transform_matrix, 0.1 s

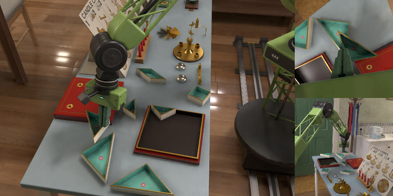R 1032 -37 883, 24 14 -96, 52 -85 0, 2. Base. Camera 1245 539 1574, -39 -61 -69, -84 55 -1
matrix: 0.820 0.519 0.242 1.032 0.499 -0.855 0.144 -0.037 0.282 0.003 -0.959 0.883; gripper: 0.002
base: 0.000 0.000 0.000

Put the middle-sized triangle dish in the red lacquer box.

matrix: 0.799 0.557 0.227 0.978 0.535 -0.830 0.154 -0.018 0.274 -0.002 -0.962 0.883; gripper: 0.000
